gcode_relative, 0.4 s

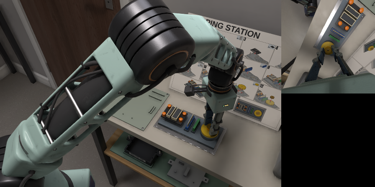R 279 -463 62, -1 0 -100, 98 20 -1, 30. Base. Camera -205 -255 775, 67 1 -74, -5 -100 -6

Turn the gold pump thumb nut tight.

G91 G1 X0.1 Y-0.1 Z0.0 A0.1 B-0.4 C0.2 S15.8
